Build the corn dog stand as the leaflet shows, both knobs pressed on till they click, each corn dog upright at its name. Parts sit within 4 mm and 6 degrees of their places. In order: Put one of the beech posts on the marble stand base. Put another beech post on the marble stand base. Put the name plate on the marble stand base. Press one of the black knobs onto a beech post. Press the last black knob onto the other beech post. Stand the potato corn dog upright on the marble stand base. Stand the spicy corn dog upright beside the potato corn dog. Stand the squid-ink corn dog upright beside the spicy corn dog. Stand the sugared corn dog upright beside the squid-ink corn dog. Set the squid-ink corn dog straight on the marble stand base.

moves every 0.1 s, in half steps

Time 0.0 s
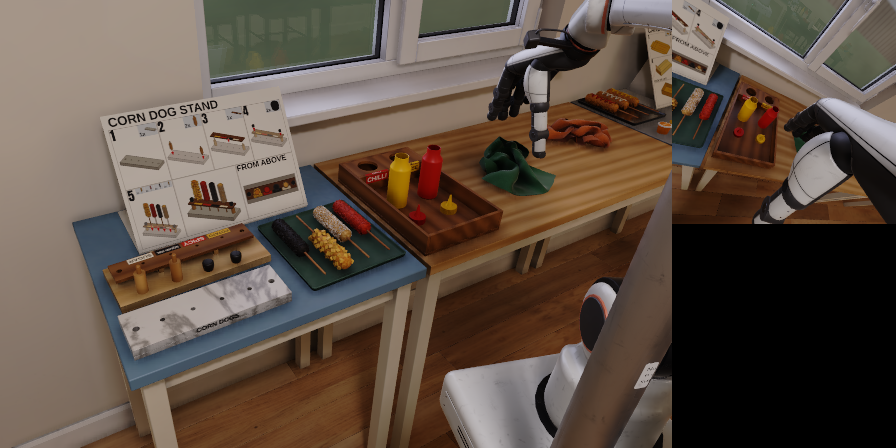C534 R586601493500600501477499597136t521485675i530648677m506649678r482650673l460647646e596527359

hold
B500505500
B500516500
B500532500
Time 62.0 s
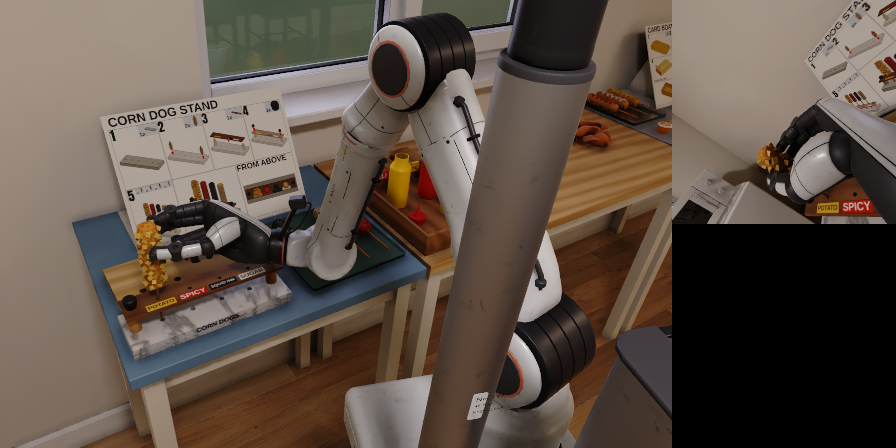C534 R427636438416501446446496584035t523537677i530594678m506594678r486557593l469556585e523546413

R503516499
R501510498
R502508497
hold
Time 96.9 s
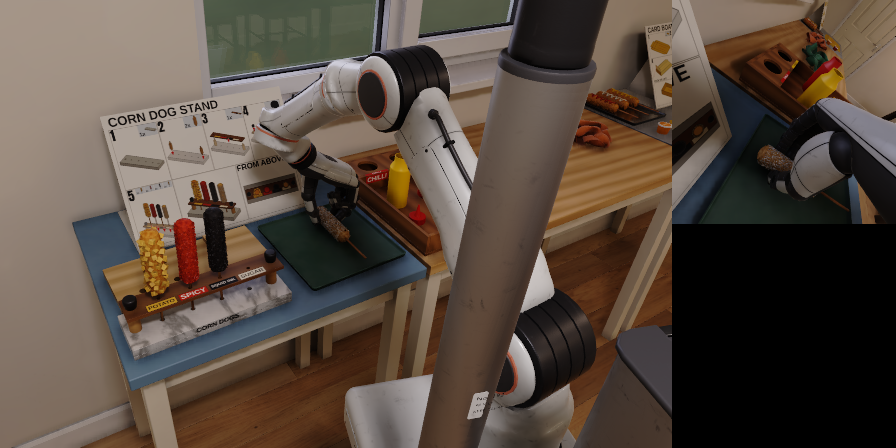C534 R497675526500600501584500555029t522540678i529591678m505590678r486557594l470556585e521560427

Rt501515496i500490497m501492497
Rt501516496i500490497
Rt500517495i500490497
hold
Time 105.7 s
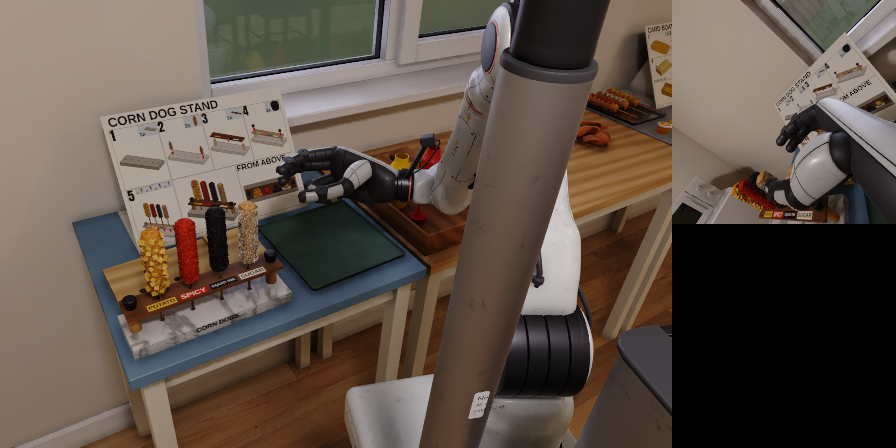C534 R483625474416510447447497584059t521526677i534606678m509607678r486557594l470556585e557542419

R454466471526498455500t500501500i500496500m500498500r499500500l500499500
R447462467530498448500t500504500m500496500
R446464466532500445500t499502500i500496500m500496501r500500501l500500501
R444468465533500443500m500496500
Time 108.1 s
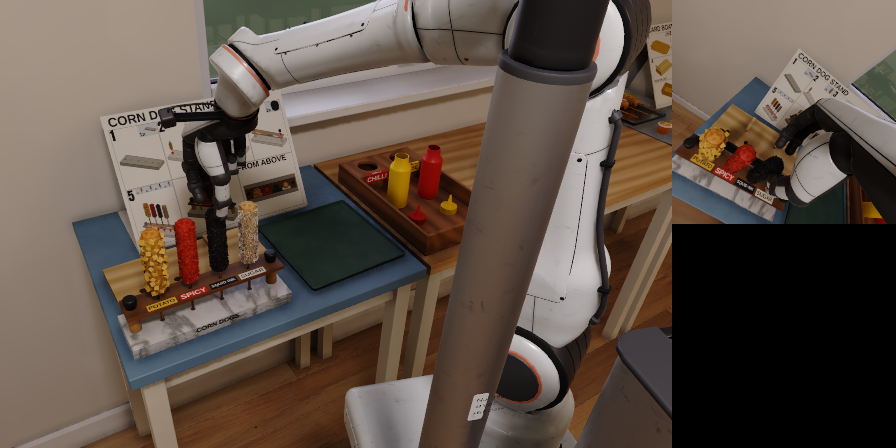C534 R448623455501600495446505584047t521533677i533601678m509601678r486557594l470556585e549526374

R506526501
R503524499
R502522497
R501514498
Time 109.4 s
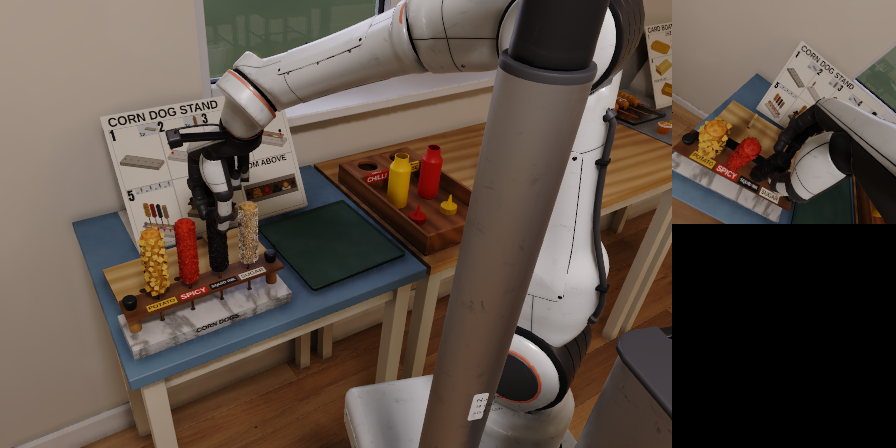C534 R448630455499600495447504585030t521539677i534591678m509590678r486557594l470556585e548527375

Rt500504499m500498499r500500499l500500499
Rt501512496i499493498m500493497r500500496l501500497
Rt502519494i498489497m499489496l501500496
Rt501517495i499491497m499491496r500500496l501501496
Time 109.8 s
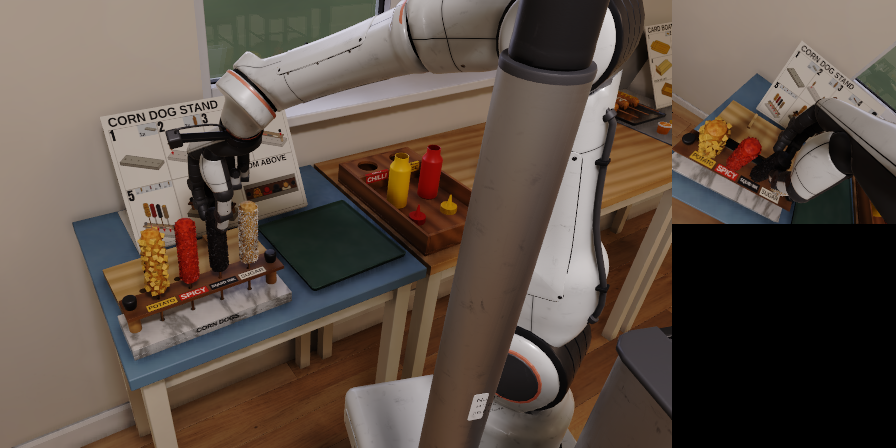C534 R448630455499600495447504585026t522542676i533590678m509588678r486557591l470556582e548527375

Rt501518495i499490497m500491496r500500496l501501496
Rm500491497r500500496
Rm500492497r500501496l501501497
Rt502517495r500501496l500501497
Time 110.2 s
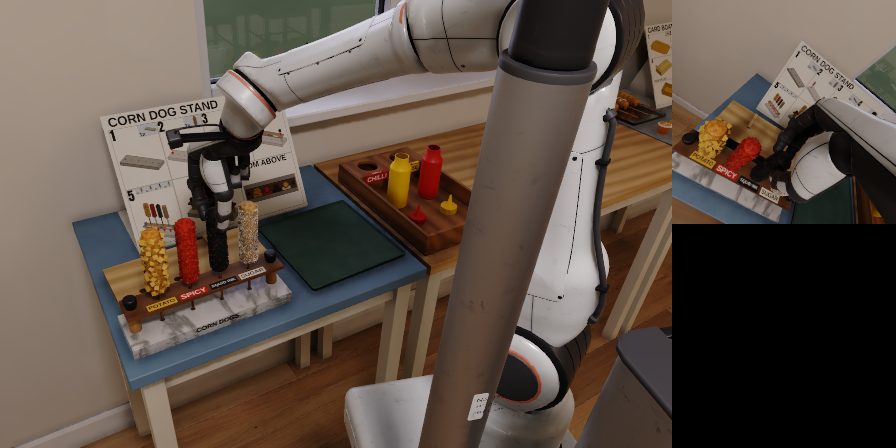C534 R448630455499600495447504585025t521542676i534589678m509588677r486557587l470557578e548527375

R503496499t502516496i498492498m500492497r500501496l500501497
R503492499t502515496r500501496l500501497
R502490497m500493498r499501497l500501497
R500494493503500499500t501514497r499501497
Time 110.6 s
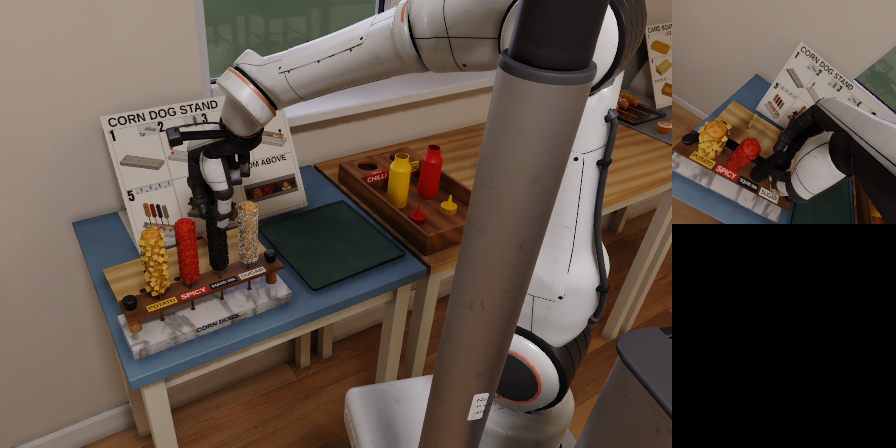C534 R448629454499600495447504585026t521542676i534590678m509588678r486558582l470559574e549526375

R499496490506500499500t501513497i499492498m500494498r499502498l500501498
R499498490506500499500t501512497i499493498
R500500493506498499500t501512497i499494498m500495498r500502499
R501506498t501510497r500502499
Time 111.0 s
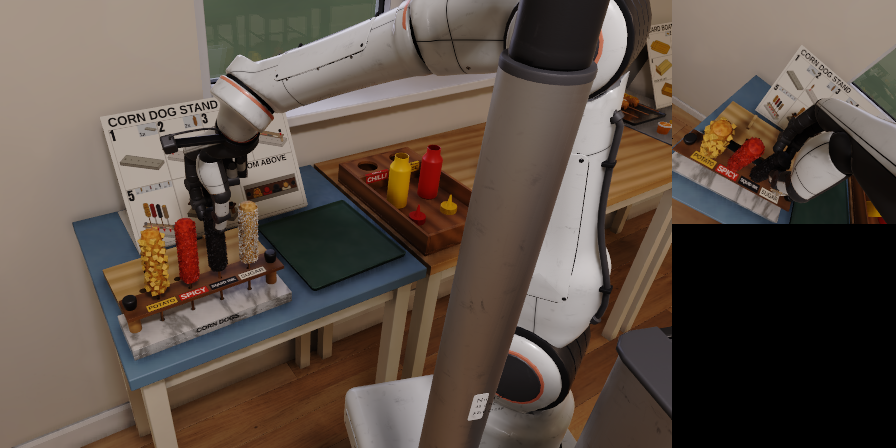C534 R448629453500600499446501584026t521541676i534589678m509588678r486560580l469560572e549526374

R503506499500500500500t501510498i499495499
Rm500496499
Rt502512497i499494498m500495498
Rt502511497
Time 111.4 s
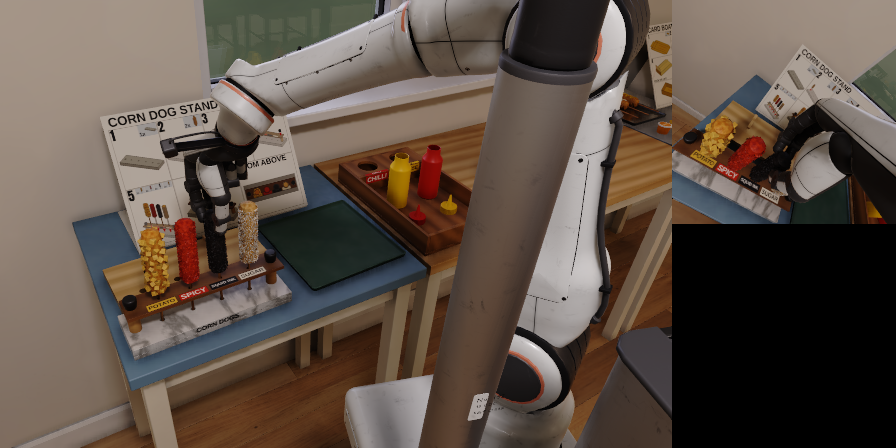C534 R448630453500600499446501584026t522541676i534589678m509588678r486561579l469560572e549526374

Rt501510497i499495498m500496498
Rt501510498
Rt501513497i498493498m500495498
R502500501t502517496i498491498m499493498
hold
R504500500t502516496
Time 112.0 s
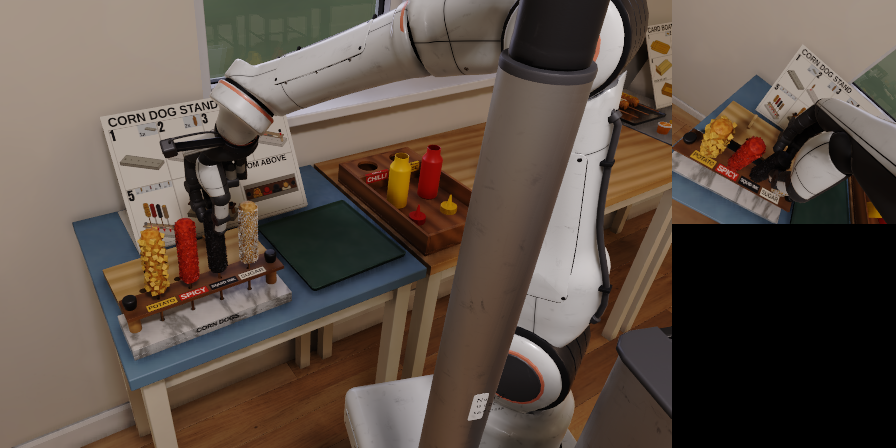C534 R448630453500600499446501584025t522542676i534589678m508588678r486561579l469560572e549526374

Rt501514496
Rt501513497i499492498m500494498
Rt498492500i500505500m500506500
Rt498488499m501505499
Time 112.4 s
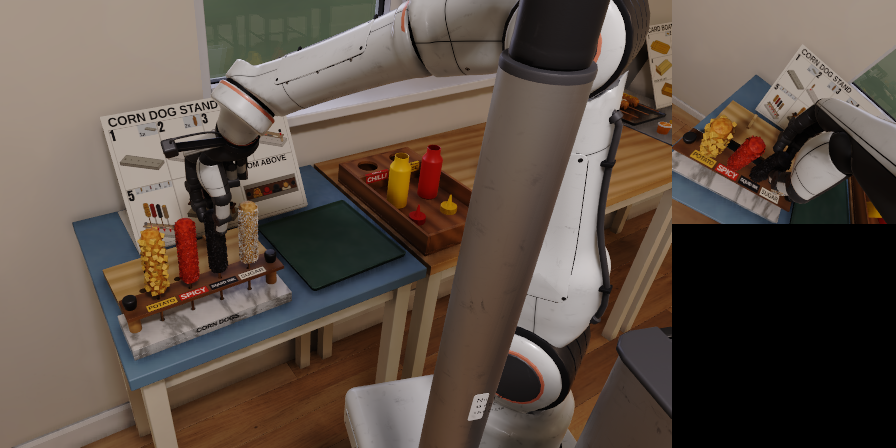C534 R448630453500600499446501584030t521539676i534591678m508590678r486561579l469560572e549526374

Rt499487499i499505499m501505499
Rt499493500i499505500m500506500
Rt500501501i498507501m498507501
Rt500505501i498506501m497507501
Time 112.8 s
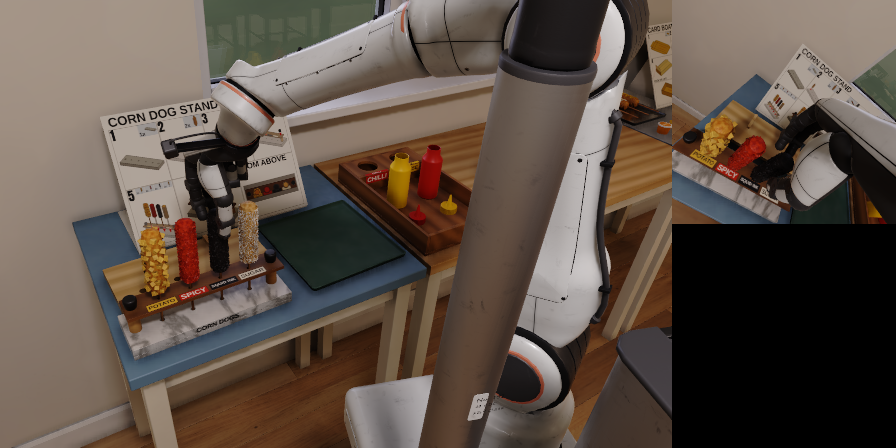C534 R448631453500600499446501584047t520530676i532599678m508598678r486561579l469560572e549526374

Ri498503500
hold
Ri499500500
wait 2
R503480499t501494500i504504500m503505500r500497510l501497509
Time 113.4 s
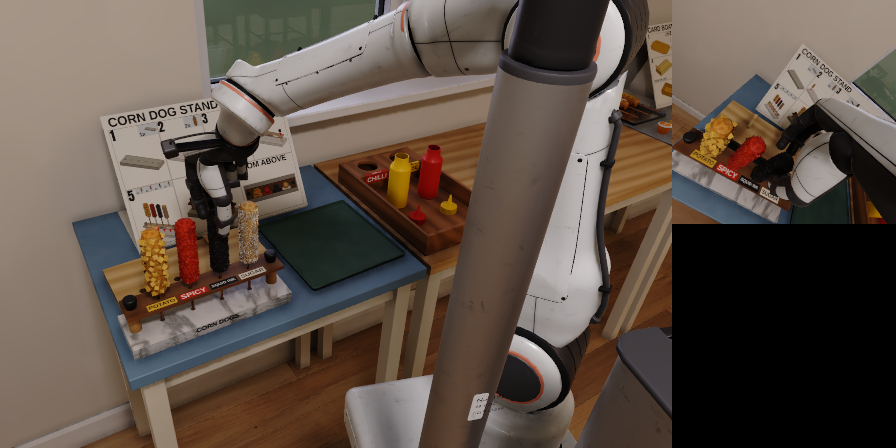C534 R448631453500600499446501584046t520534677i530601678m506601678r486561579l469560572e549526374

R504458500t501488500i504510500m503510500
R519440512t501488500i503511500m502510500
R539438524r500500503
R562460536r500500503l500500502
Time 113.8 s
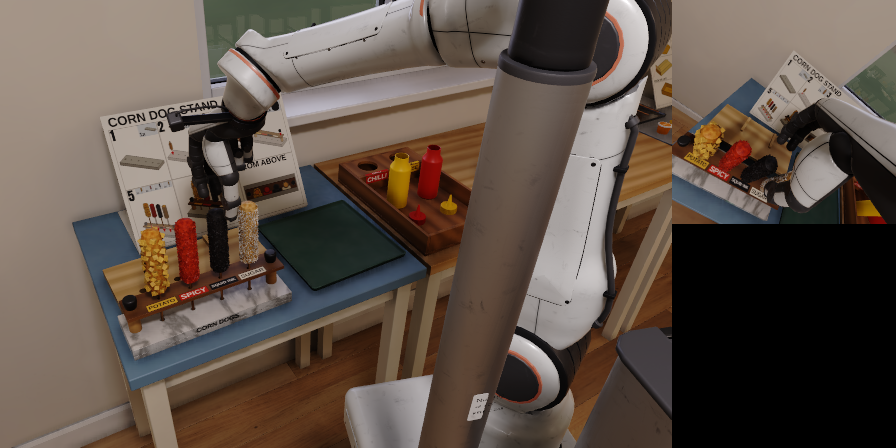C534 R452620456500600499446501584068t521522677i534612678m509611678r486558589l469557581e554526371

R580484545m500501500r500500503l500500502
R587500549r500500503l500500502
R589500553r500499502l501499502
R586498551500500500500
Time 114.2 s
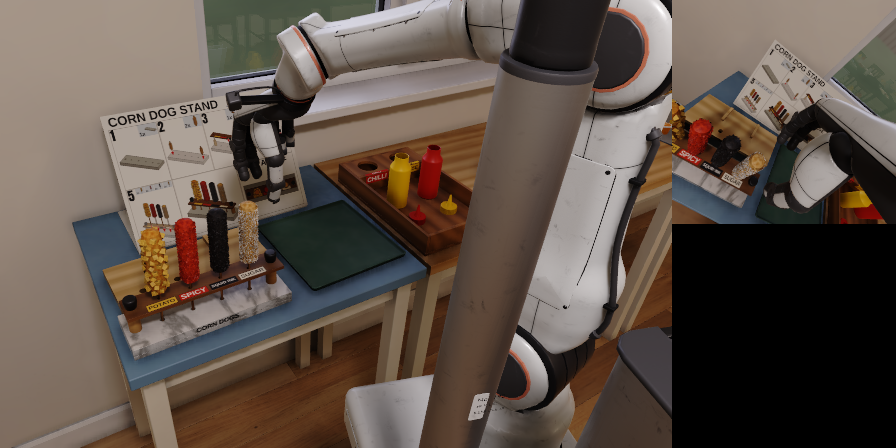C534 R470618467500600499446501584070t521521677i534612678m509612678r486558593l469556583e559526367

R587500549r500499501
R577500546
R566498538
R549500528
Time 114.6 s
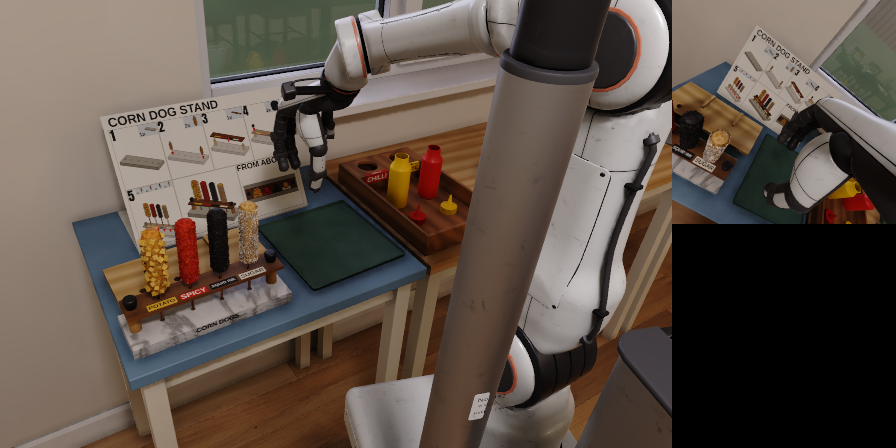C534 R487618477499600499446501584070t521521677i534612678m509612678r486557594l470555584e559526366

R533498518
R516498508
hold
hold
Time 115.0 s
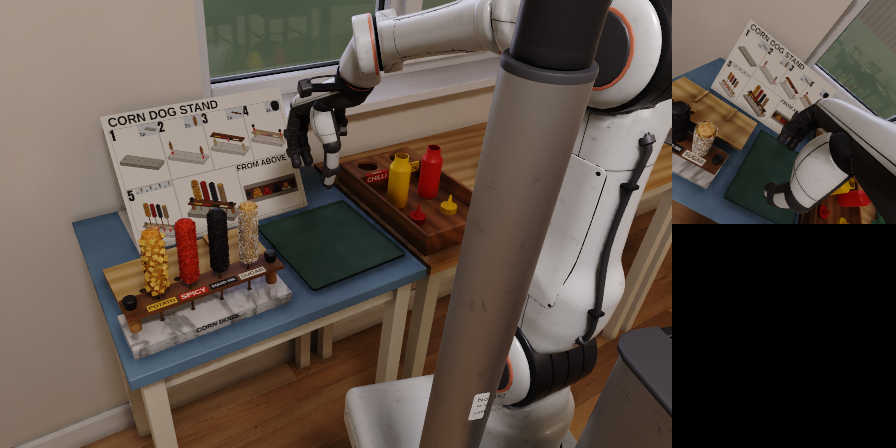C534 R491618479500600499447501585070t521521677i534612678m509612678r486557594l470555584e559526366

hold
hold
hold
hold
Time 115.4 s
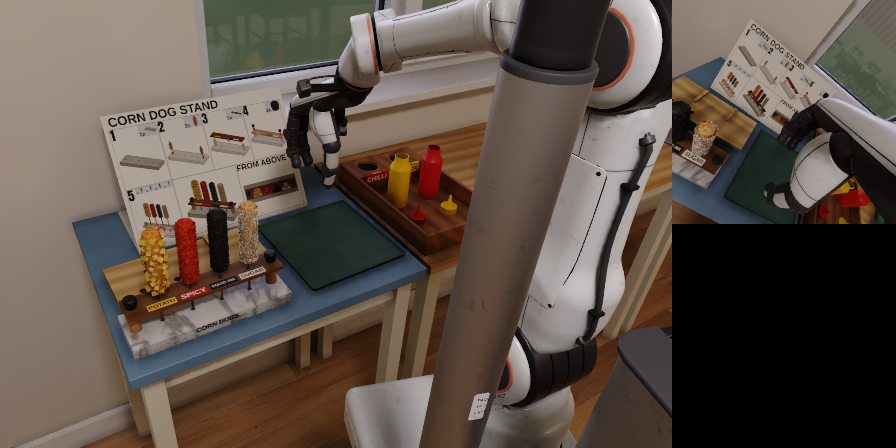C534 R491618479500600499447501585070t521521677i534612678m509612678r486557594l470555584e559526366

hold
R503500499
hold
hold
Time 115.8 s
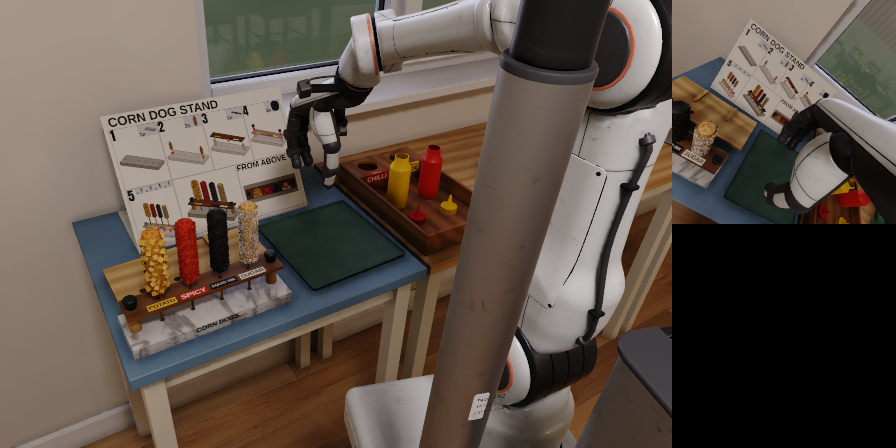C534 R491618479500600499447501585070t521521677i534612678m509612678r486557594l470555584e559526366

done
